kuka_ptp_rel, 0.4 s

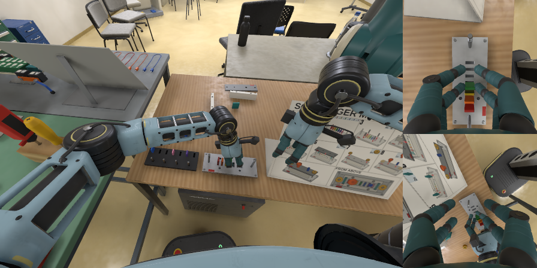R joints 77 85 -66 137 -83 98 97, 328 -284 210, 0 0 -100, -72 69 0, 48, tips 19 -32 131, 19 32 131, -19 32 131, -19 -32 131. L joints 73 -4 -93 75 -97 66 -117, 389 -180 61, -9 -33 -94, -97 26 0, 13, tips 19 15 131, 19 -15 131, -19 -16 131, -19 16 132. Torso joints 648. Base. Camera 127 -12 590, 60 -8 -79, -13 -99 0

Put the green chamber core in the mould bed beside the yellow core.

R: GRIP(48.2)
L: PTP_REL {A1 -0.81, A2 0.26, A3 -0.31, A4 -0.53, A5 -0.18, A6 -0.94, A7 -0.85}
L: GRIP(13.6)
L: SET_ring({ring_x 0.0, ring_y -1.6, ring_z -0.3})
